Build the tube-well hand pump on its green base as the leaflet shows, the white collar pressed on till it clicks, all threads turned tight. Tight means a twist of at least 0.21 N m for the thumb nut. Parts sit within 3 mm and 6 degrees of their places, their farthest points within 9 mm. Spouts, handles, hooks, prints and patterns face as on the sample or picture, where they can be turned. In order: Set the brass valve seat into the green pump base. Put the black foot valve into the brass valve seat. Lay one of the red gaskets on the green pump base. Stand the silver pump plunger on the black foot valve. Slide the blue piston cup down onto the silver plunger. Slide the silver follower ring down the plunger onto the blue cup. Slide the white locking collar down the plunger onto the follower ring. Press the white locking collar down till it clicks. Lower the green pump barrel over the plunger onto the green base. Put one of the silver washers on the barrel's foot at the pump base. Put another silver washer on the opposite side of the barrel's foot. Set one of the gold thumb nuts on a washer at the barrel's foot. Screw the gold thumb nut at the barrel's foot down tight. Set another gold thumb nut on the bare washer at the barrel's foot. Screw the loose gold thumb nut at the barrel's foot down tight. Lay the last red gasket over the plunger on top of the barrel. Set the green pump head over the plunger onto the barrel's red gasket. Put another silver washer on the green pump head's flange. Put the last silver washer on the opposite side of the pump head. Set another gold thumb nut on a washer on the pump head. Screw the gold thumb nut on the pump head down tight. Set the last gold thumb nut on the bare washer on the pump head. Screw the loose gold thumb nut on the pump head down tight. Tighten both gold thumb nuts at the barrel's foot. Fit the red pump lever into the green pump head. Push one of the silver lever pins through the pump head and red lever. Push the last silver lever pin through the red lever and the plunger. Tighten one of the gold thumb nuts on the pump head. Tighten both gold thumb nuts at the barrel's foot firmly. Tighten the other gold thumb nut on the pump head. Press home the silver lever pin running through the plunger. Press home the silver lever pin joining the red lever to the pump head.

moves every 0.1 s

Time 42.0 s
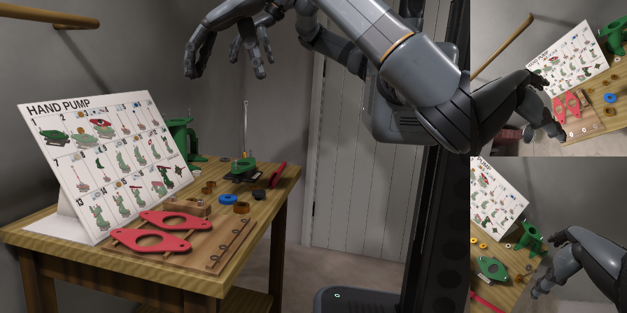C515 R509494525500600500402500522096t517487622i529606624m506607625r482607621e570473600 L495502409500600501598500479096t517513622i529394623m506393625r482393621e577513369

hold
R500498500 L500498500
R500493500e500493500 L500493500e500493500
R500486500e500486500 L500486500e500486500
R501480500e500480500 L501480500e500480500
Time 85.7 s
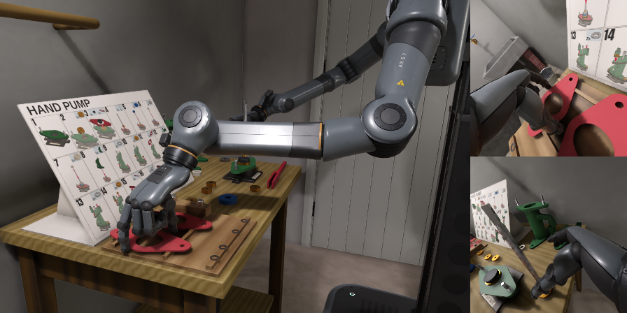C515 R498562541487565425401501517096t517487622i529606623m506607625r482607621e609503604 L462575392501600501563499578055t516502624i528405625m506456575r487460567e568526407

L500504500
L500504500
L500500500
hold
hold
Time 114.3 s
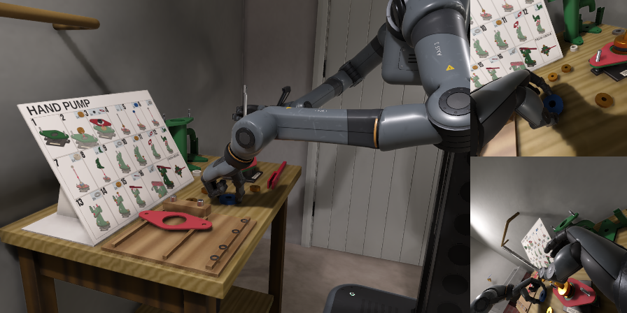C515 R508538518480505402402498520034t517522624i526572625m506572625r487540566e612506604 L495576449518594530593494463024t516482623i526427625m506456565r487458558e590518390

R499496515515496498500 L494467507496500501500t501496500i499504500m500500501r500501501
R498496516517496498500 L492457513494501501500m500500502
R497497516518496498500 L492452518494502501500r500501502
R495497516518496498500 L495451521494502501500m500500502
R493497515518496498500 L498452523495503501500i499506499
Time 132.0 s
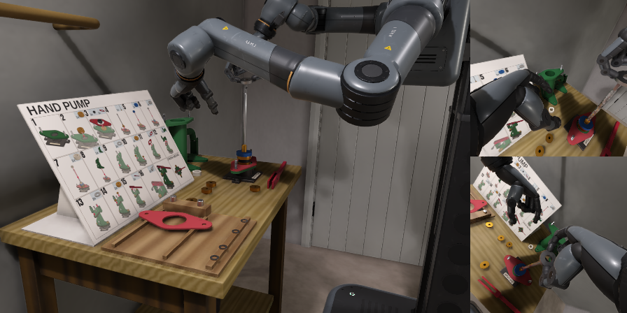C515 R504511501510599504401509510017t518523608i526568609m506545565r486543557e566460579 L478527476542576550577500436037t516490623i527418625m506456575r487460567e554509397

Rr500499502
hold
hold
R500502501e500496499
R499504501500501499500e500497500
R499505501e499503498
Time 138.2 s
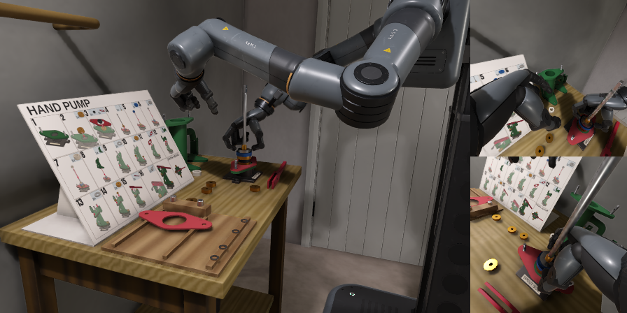C515 R504562502501595469400504508028t517515608i527577609m506544571r487540563e580497587 L478527476542576550577500436037t516490623i527418625m506456575r487460567e554510397

Rm500500504r500500504
hold
Rm500500502
R501497503
R501493506
R500489511
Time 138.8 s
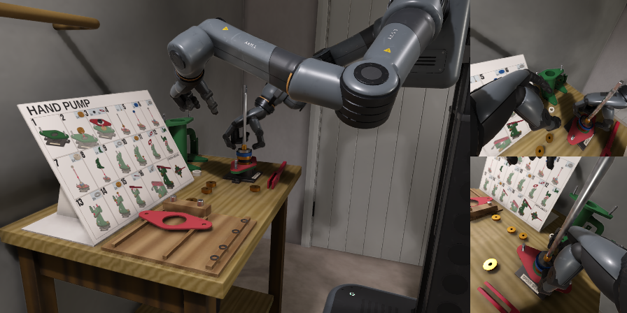C515 R504561503501595469400504508029t517515608i527577609m506544575r487541566e581496588 L478527476542576550577500436037t516490623i527418625m506456575r487460567e554510397

R499486517
R500488514
R500494507
hold
hold
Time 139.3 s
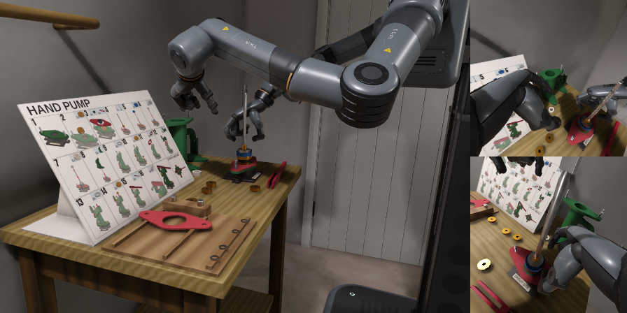C515 R504556508501595469400504508029t517515608i527577609m506544575r487541566e582493593 L478527476542576550577500436037t516490623i527418625m506456575r487460567e554510397

hold
hold
R500500502
R497500511500498500500t500494507i500506507
R493500518500496500500t500490513i501512515e503489509
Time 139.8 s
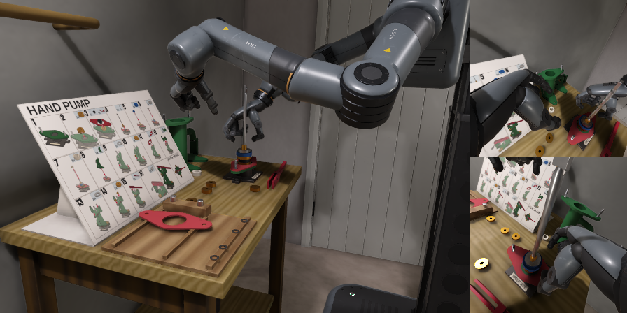C515 R503556511502595469400504506034t517512612i527581614m506544575r487541566e583492593 L478527476542576550577500436037t516490623i527418625m506456575r487460567e554510397

R486499514500493501500t500490514i500508513e498486505
R482499505499489501500i500503507
R479499500499488501500i500501503
R478499498499488501500i500502501
R479500497499488501500t500499501
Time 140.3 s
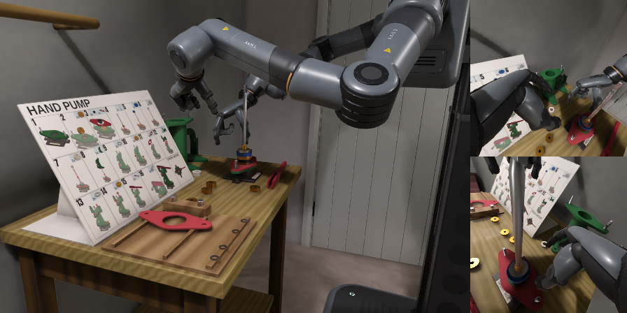C515 R494556513506595469401502488046t517504623i527589625m506544575r487541566e579485592 L478527476542576550577500436037t516490623i527418625m506456575r487460567e554510397

R478502498499488501500
R477506496499488501500
R476511495499488502500
R478519495499491502500e484499473
R482526496499495502500e488510473
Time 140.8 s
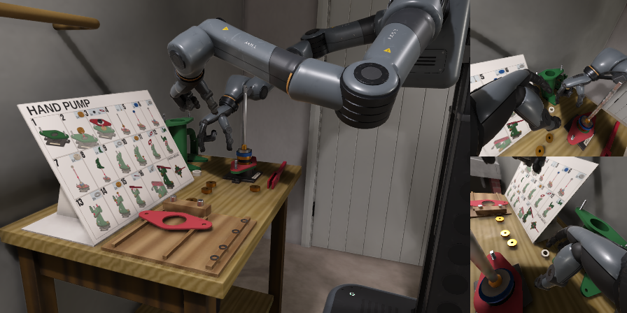C515 R481562511510594469406499467048t516503624i527590625m506544575r487541566e569480580 L478527476542576550577500436037t516490623i527418625m506456575r487460567e554510397

R487530497499498502500e494519477
R491528498499499502500e498522481
R495518499499500501500e500514488
hold
hold
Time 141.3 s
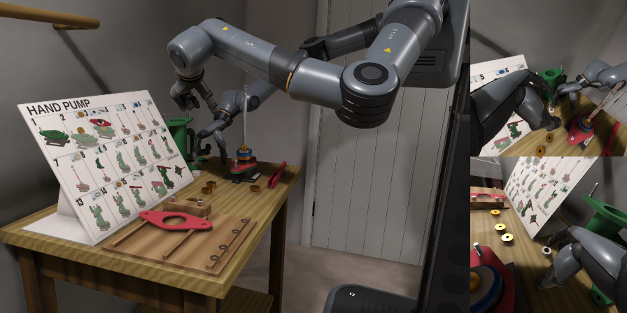C515 R478571510509594467406497466048t516503624i527590625m506544575r487541566e567488572 L478527476542576550577500436037t516490623i527418625m506456575r487460567e554510397

hold
hold
R499508500
R499514500
R500513500
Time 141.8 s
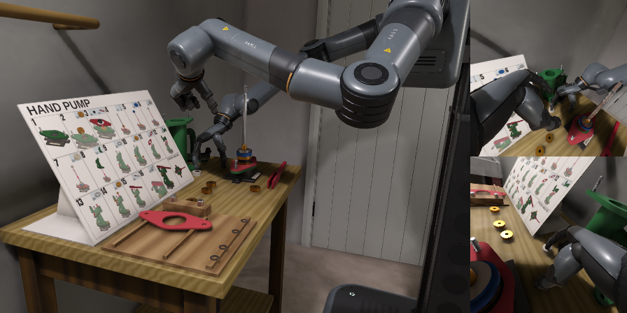C515 R477574510509594467406497466048t516503624i527590625m506544575r487541566e567490570 L478527476542576550577500436037t516490623i527418625m506456575r487460567e554510397

R500507501
R502503502500499501500
R504501503501498501500
R505500504502497500500
R506499504502495500500
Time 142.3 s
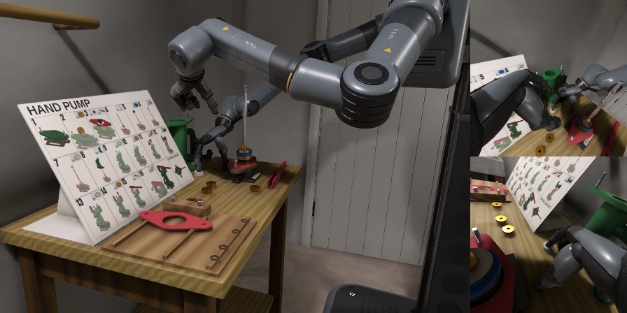C515 R479577511510595470407497462047t517503624i527590625m506544575r487541566e568491571 L478527476542576550577500436037t516490623i527418625m506456575r487460567e554510397

R506499504502494501500t500499499
R506499505502494501500
R506499505502495500500
R506499505502495500500
R507500506502495500500
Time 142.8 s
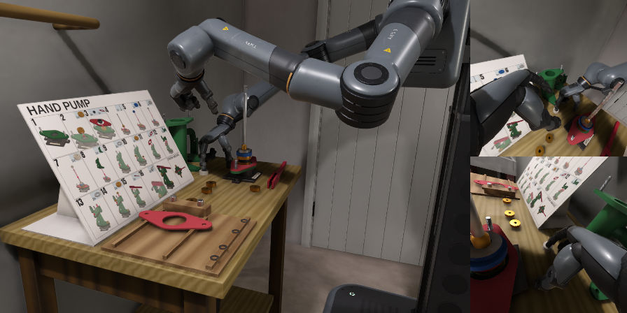C515 R482576514512596474412498453048t517502623i527590625m506544575r487541566e569491574 L478527476542576550577500436037t516490623i527418625m506456575r487460567e554510397

R508500508502495501500
R510500510501496500500
R512500512500497499500
R513500512499499499500e506495515
R512499511498501499500
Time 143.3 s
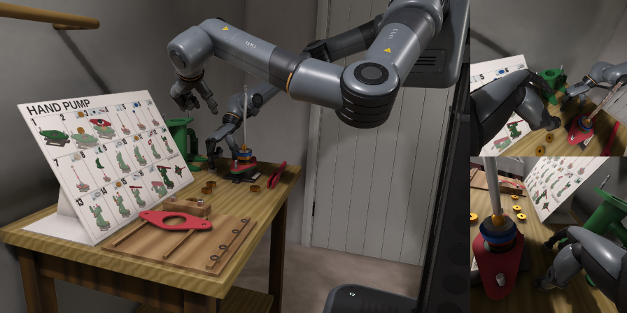C515 R488576520513596475414499449048t517502623i527590625m506544575r487541566e572490580 L478527476542576550577500436037t516490623i527418625m506456575r487460567e554510397

R510498510
R509497509498501498500
R505494505499501499500
R501492501
R499494499
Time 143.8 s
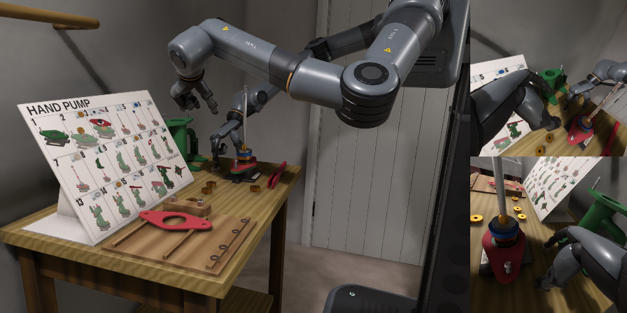C515 R491574523514595473413499450048t517502623i527590625m506544575r487541566e574487586 L478527476542576550577500436037t516490623i527418625m506456575r487460567e554510397

R500497499
hold
hold
R498501498500501499500t500502499i500497496
R495501495500502498500t500507494i499492489
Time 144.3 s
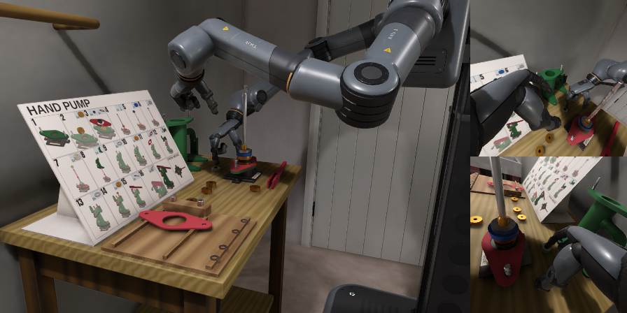C515 R490574522515595473413500451046t517503623i527587623m506544575r487541566e574487585 L478527476542576550577500436037t516490623i527418625m506456575r487460567e554510397

R494501493500502497500t500513485i499489485
R494501494500502497500i499490488
R494501494500502498500t500509490i499491494
R494501494500503498500t501504497i500497499
R495501494500503498500i500496500
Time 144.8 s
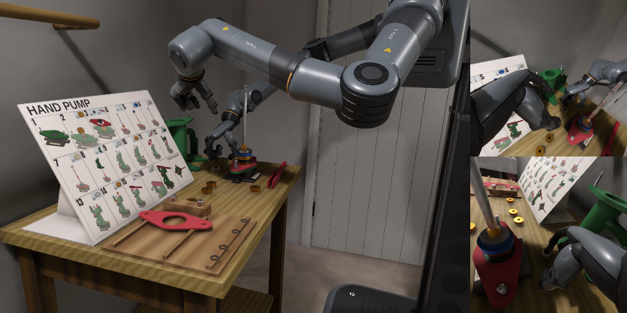C515 R487574519518594472411503454025t517517608i526573609m506544575r487541566e571488580 L478527476542576550577500436037t516490623i527418625m506456575r487460567e554510397

R495501494500502498500i500499500
R494501494500502498500t500503499i500497499m500500498r500500499
R494500494500503498500t500501500i500499500m500501500r500500501
R494500495500503498500t500502499i500497499m500500499r500499500
R495501495501502498500t500501500i500500501m500500501r500500501
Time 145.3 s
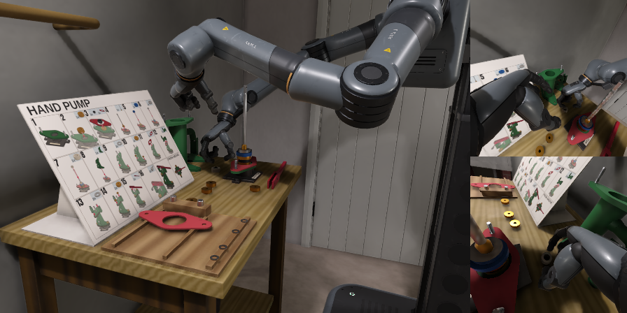C515 R484575515521594471409508459021t518520607i526570608m506544574r487540566e569489575 L478527476542576550577500436037t516490623i527418625m506456575r487460567e554510397

R497501496i500501500
hold
hold
hold
hold
R498506498500503500500
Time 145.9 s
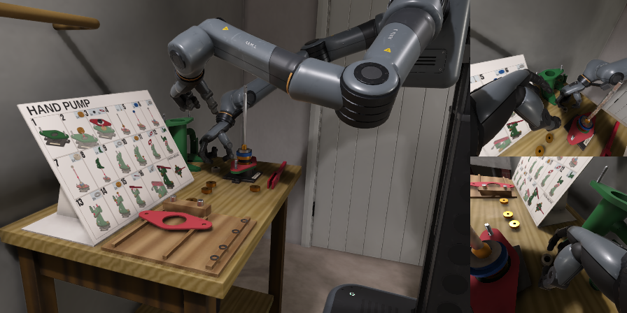C515 R484575515521594472409508460021t518521608i526572609m506544575r487540567e568489574 L478527476542576550577500436037t516490623i527418625m506456575r487460567e554510397

R496512496501505501500
R497515497501504501500e497504490
R498514499
R500509500500501500500
hold
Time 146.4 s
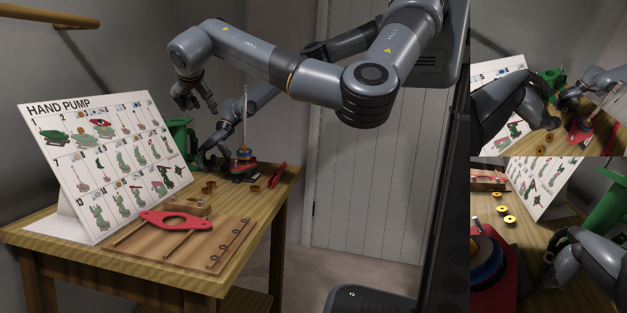C515 R482581513519594471407508465021t518521608i526572609m506544575r487540567e568492569 L478527476542576550577500436037t516490623i527418625m506456575r487460567e554510397

R500500501
hold
hold
Rt500503500i500497500
Rt500505500i500495500
hold
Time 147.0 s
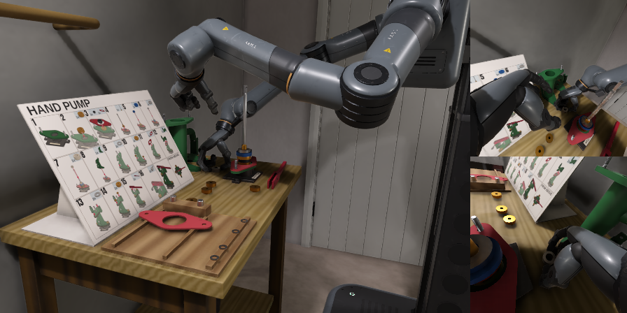C515 R482581514519594471407508465016t518524608i526568609m506544575r487540567e568492569 L478527476542576550577500436037t516490623i527418625m506456575r487460567e554510397

Ri500495500
Ri500495500
Rt500501500i500495500
R500500500t500499500i500500499
Rt500502499i500499499m500500498r500500498
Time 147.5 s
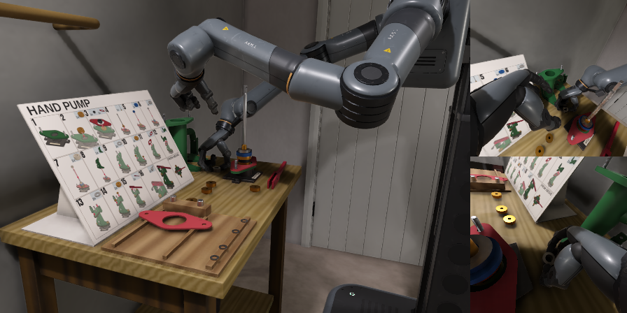C515 R482581514519594471407508465013t518525608i526565609m506544575r487540567e568492569 L478527476542576550577500436037t516490623i527418625m506456575r487460567e554510397

Rt500505498i500497498m500500497r500500497
Ri500496498
Rt500506498i499494498m500500497r500500497
Rm500500497r500500497
Rt501505499m500500497
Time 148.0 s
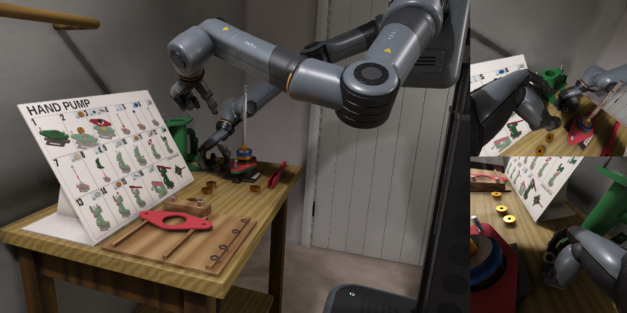C515 R482581514519594471407508465011t517527607i526564609m506544570r487541562e568492569 L478527476542576550577500436037t516490623i527418625m506456575r487460567e554510397

Ri499493498m500500497r500500497
Rm500500497
R500498500m500500497r500500497
R501490500
R501479501501499500500m500500497r500501498
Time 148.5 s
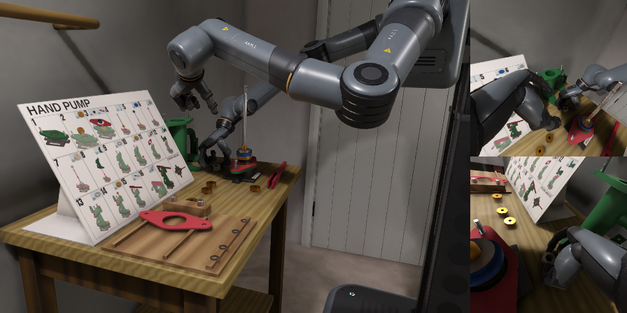C515 R482579514519594471407508465010t517527607i525564609m506544566r487541559e568491570 L478527476542576550577500436037t516490623i527418625m506456575r487460567e554510397

R501466502503498500500
R502458502505498500500e496466515
R502454501505498500500m500501499r500501499e495462512
R502454499504499499500
R502455497504501499500
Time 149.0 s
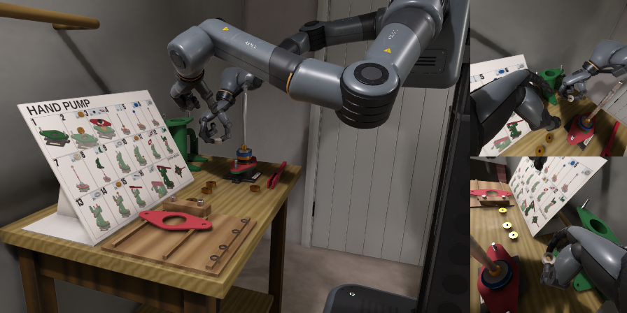C515 R483558514519596479408510463011t517527607i525564609m506545564r487542557e566474578 L478527476542576550577500436037t516490623i527418625m506456575r487460567e554510397

R502454495505502500500
R503455494505502500500
R504455492504503500500e501468501
R505455491504505500500e502465499
R506456490504506500500
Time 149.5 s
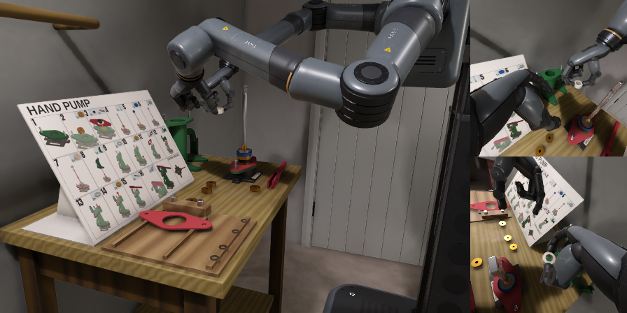C515 R485531510517597486405513471011t517527607i525564609m506545563r487542557e567456579 L478527476542576550577500436037t516490623i527418625m506456575r487460567e554510397

R509456489504507500500
R511457488504508500500
R516461487503511500500e506470496
R521466487503513500500e507469495
R526476488503514500500
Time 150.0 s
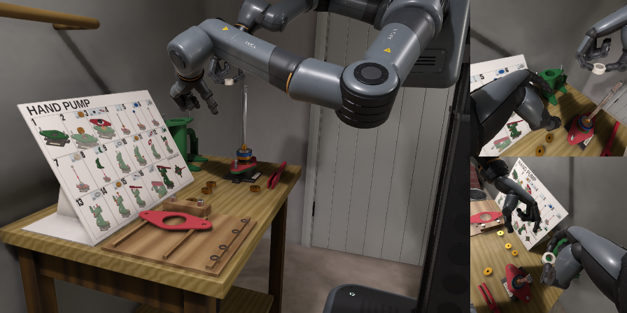C515 R493510503514598489401513491011t517527607i525564609m506545563r487542557e570440578 L478527476542576550577500436037t516490623i527418625m506456575r487460567e554510397

R528488490503515500500
R527499494502514500500
R523504497502513499500
R514505499501508499500
R505502499
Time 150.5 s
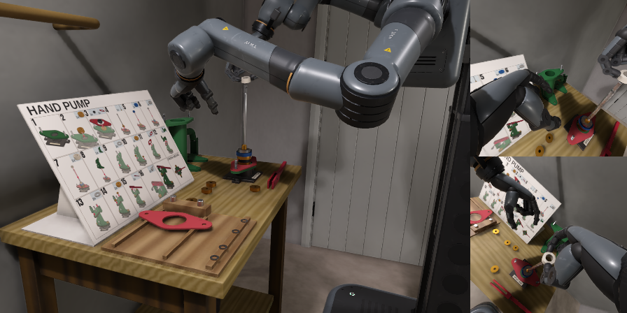C515 R504510501512599489402513512011t517527607i525564609m506545563r487542557e572434577 L478527476542576550577500436037t516490623i527418625m506456575r487460567e554510397

hold
hold
hold
R500501500
R500503499500500501500
R499505499500499502500
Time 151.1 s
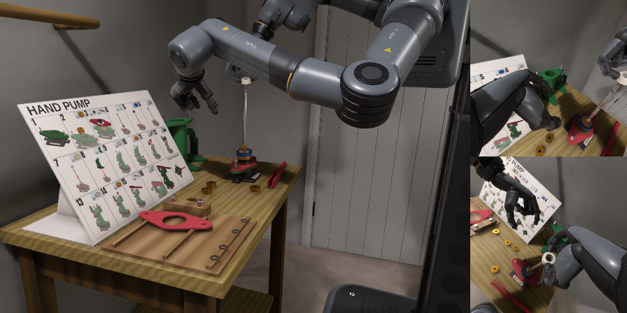C515 R504511500511599489401512512011t517527607i525564609m506545563r487542557e572435577 L478527476542576550577500436037t516490623i527418625m506456575r487460567e554510397

R499505499500499502500
R500504500
R501502501500500501500
R501501502e502497500
R501500503
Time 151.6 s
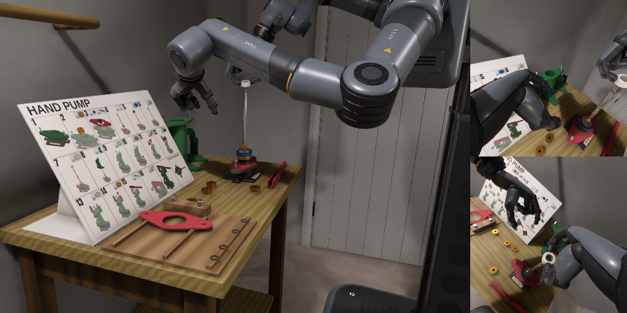C515 R504513501509599489401510511011t517527607i525564609m506545563r487542557e572435577 L478527476542576550577500436037t516490623i527418625m506456575r487460567e554510397

R501500503499500500500
R501501503495500502500
R501502503488500504500
R501503503485500505500
R501504502485500505500
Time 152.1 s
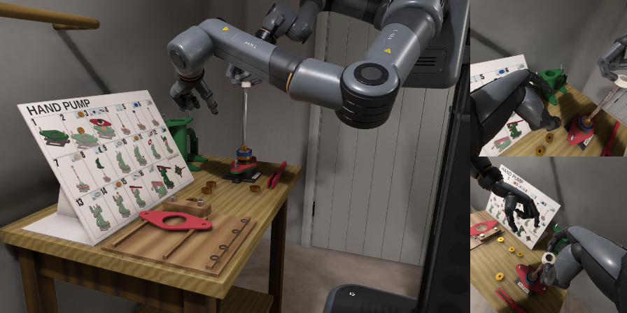C515 R504514502504596473401506509011t517527607i525564609m506545563r487542557e575439585 L478527476542576550577500436037t516490623i527418625m506456575r487460567e554510397

R501505501488500504500
R500505499
R500505497
R499503498
hold
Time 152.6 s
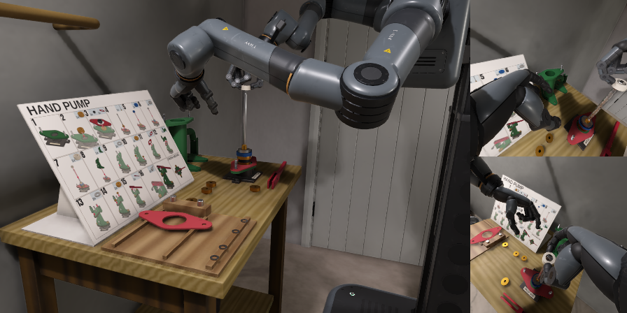C515 R504516501501594465400504509011t517527607i525564609m506545563r487542557e576445589 L478527476542576550577500436037t516490623i527418625m506456575r487460567e554510397

hold
R501507500
R500514500e497507499
R500520500e496511499
R500523500i499493496r500501499e496516501
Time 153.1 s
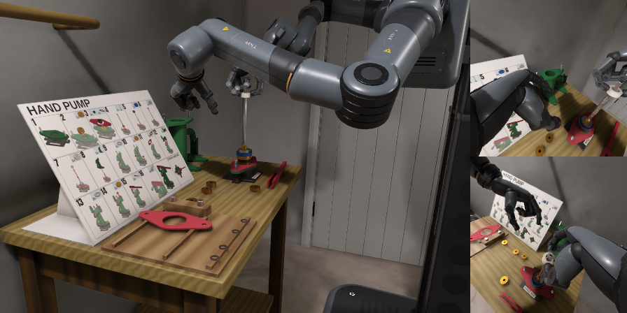C515 R504522501501594466400505509011t517527607i525564609m506545563r486542557e575448589 L478527476542576550577500436037t516490623i527418625m506456575r487460567e554510397

R500530500e495522501
R500535500e494524498
R500542500e494531497
R500544500e495532498
R500545501e497535497
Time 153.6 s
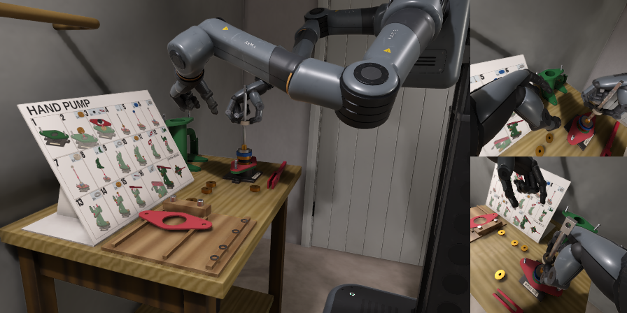C515 R504541501502594466400505509011t517527608i525564609m506545563r486543556e572462588 L478527476542576550577500436037t516490623i527418625m506456575r487460567e554510397

R500543500e499534497
R501534500e499526496
R501522500e499517496
R500510500e500509498
Re500504499
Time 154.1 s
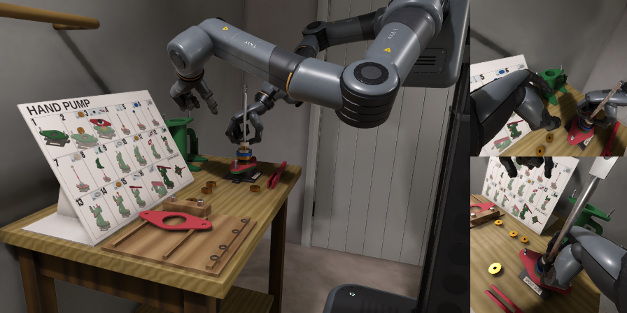C515 R504557501501594466400505509011t517527608i525564609m506545563r486543556e571474586 L478527476542576550577500436037t516490623i527418625m506456575r487460567e554510397

hold
hold
R500501500
R500503500
R500505500
R501506500
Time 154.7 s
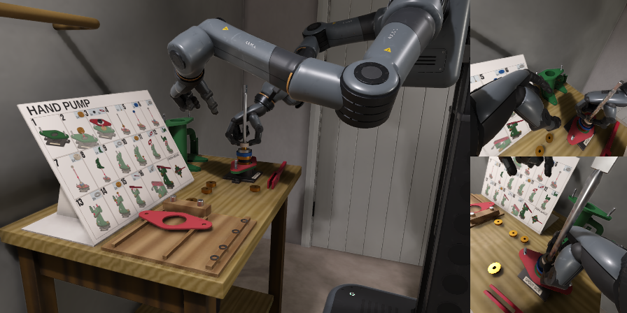C515 R504558501501594466400504509011t517527608i525564609m506545563r486543556e571475586 L478527476542576550577500436037t516490623i527418625m506456575r487460567e554510397

R501505500
R500503500
hold
hold
Rt501504499i499494497
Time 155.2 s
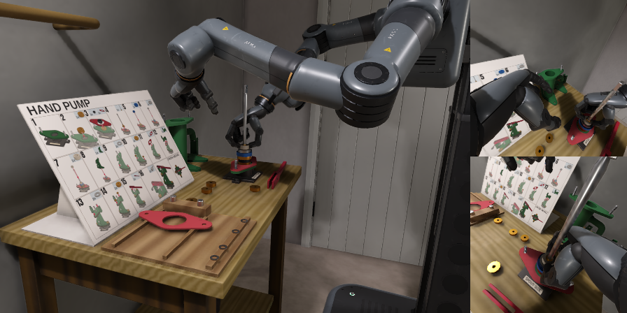C515 R504559501501594466400504509011t517527607i525564609m506545563r486543556e571476586 L478527476542576550577500436037t516490623i527418625m506456575r487460567e554510397

Rt501502500i500497499
Rt500499500i500501500
hold
Rt500498500i500502500
Rt500497500i500502500
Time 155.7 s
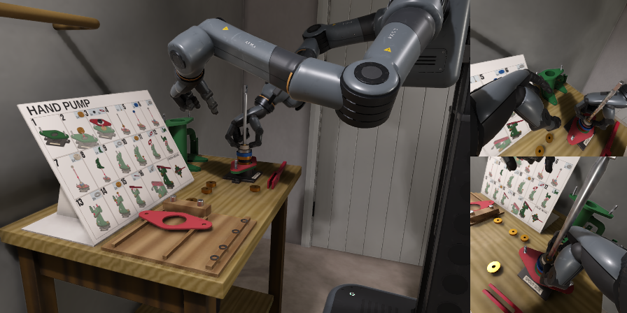C515 R504559501501594466400504509013t517526608i526565609m506545563r486543556e572476586 L478527476542576550577500436037t516490623i527418625m506456575r487460567e554510397

Rt500496500i500503500
Rt500498500i500503500m500500501r500499501
Rm500499505r500499505
R500498500499500501500t500501500m500500506r500499505
R500496500497500501500m500500506r500499505
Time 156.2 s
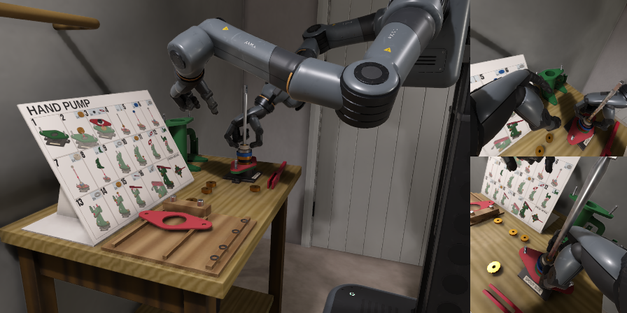C515 R504559501501594466400504509017t517523608i526569609m506544567r487542560e572476586 L478527476542576550577500436037t516490623i527418625m506456575r487460567e554510397

R500495501497500500500m500500506r500499505
R500495501497500500500m500499505r500499505
R500494500497501500500m500499504r500499504
R500495500496501500500
R500497500m500500501
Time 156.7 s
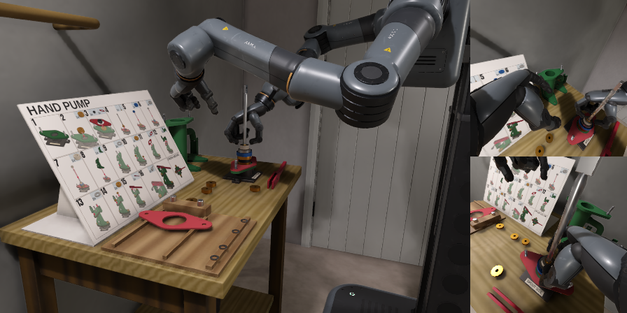C515 R504556501500592460401504509017t517523608i526569609m506543574r487540566e574477589 L478527476542576550577500436037t516490623i527418625m506456575r487460567e554510397

R501499500
hold
hold
Rt500502500i500498500
Rt500505500i500495500
